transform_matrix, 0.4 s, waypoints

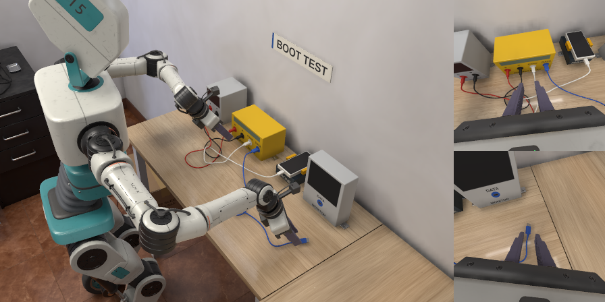R 505 -509 46, 48 -7 -87, -28 -96 -8, 30. L 505 -40 114, 58 7 -81, 13 -99 0, 30. Base. Camera -68 -1217 1109, 34 69 -63, 90 -44 0
right matrix: 0.829 -0.283 0.483 0.505 -0.288 -0.955 -0.066 -0.509 0.480 -0.084 -0.873 0.046; gripper: 0.030
left matrix: 0.804 0.127 0.581 0.505 0.104 -0.992 0.073 -0.040 0.586 0.001 -0.810 0.114; gripper: 0.030
base: 0.000 0.000 0.000

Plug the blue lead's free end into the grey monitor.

right matrix: 0.825 -0.212 0.524 0.527 -0.354 -0.917 0.186 -0.512 0.441 -0.339 -0.831 0.020; gripper: 0.024
left matrix: 0.803 0.127 0.582 0.505 0.103 -0.992 0.074 -0.040 0.587 0.001 -0.810 0.114
